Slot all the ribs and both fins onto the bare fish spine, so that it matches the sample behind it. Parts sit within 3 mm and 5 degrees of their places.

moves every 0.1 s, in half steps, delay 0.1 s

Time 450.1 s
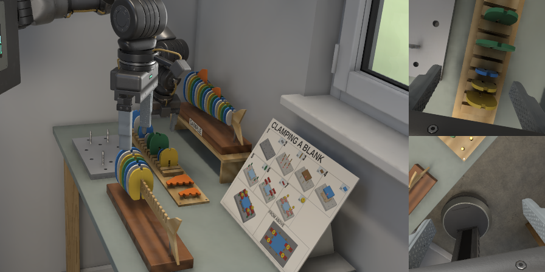C522 R474603499500600500481500402110e415523479 L472678701489596525593500538086e442574714

L504516551e482520518
L502510532e488516512
L502502514e492510507
L499500506
hold
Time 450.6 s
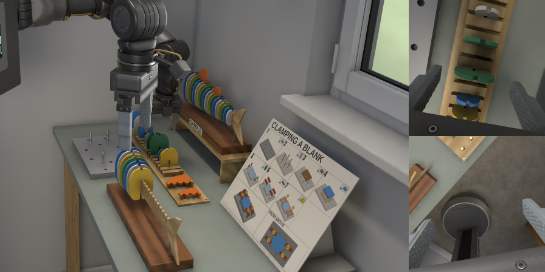C522 R474603498500600500481500402110e415523479 L473683716490596525593500538086e437579719

hold
L498512499
L499526497
L500548500499500502500
L500562500e509542486
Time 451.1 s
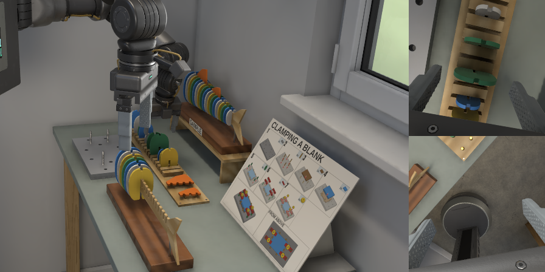C522 R474603498500600500481500402110e415523479 L473686715490596526593500538086e437580719

L500568500
L501560498498500499500
L500542500
L498526499
L499512497
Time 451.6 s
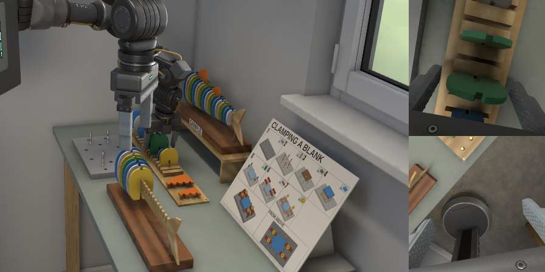C522 R474603499500600500481500402110e415523479 L473699716489596524593501538086e440589715

hold
L500500500
L499500502500500500474
hold
L500500500
hold
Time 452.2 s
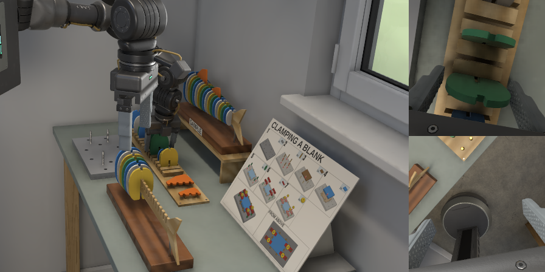C522 R474603498500600500481500402110e415523479 L473701716489596524593501538072e440590714

hold
hold
L500498500501500498493
L500486500501500498504
L499470497500500500500
L499448488
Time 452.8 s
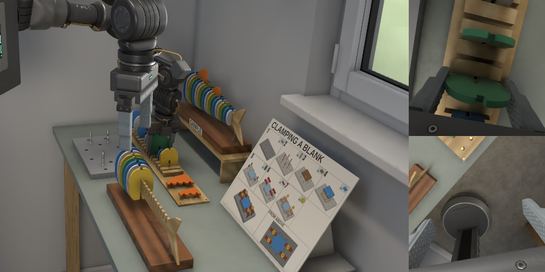C522 R474603498500600500481500402110e415523479 L473700716490596525593500538067e440590715

L499432475
L498426445
L496428420
L496436398e532464471
L495442391e546458456
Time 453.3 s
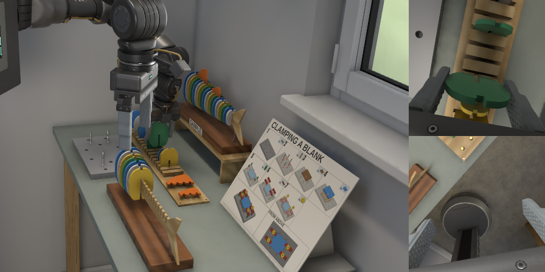C522 R474603499500600500481500402110e415523479 L472685707490596525593500538067e439582717

L494448388e548458448
L494450388e549456440
L494452388e553450428
L494452388e552448421
L494452388e548446414
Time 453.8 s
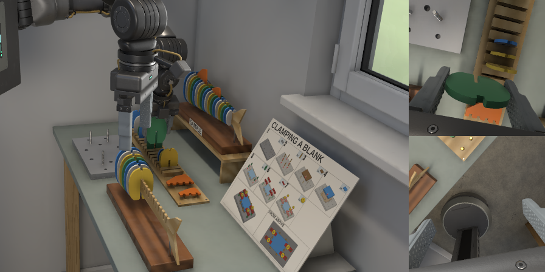C522 R474603498500600500481500402110e415523479 L471672680490596525593500538067e450572704

L495452386e544448410
L494452388e537452409
L494452388500500500500e532446402
L494452388e527448400
L494450388
